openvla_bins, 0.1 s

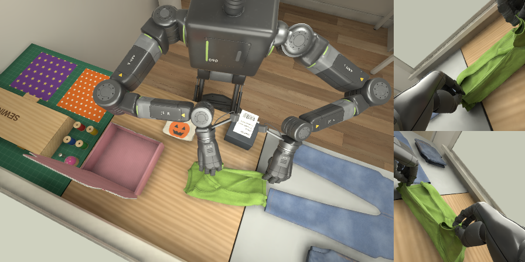R 61 129 671, 4 49 87, 20 85 -49, 0, tips 16 49 120, 25 56 125, 3 55 124, -13 52 122, -28 53 109. L 277 175 709, -5 54 84, 31 -79 53, 0, tips 15 -55 118, 22 -58 127, 4 -47 122, -13 -48 122, -27 -50 110. Base. Camera 779, -1 -37 -93

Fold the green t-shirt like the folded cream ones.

127 133 130 126 127 129 0 128 128 128 128 128 128 128 128 128 128 128 128 128 128 128 128 130 128 128 128 128 0 128 128 128 128 128 128 128 128 128 128 128 128 128 128 128 128 128 128
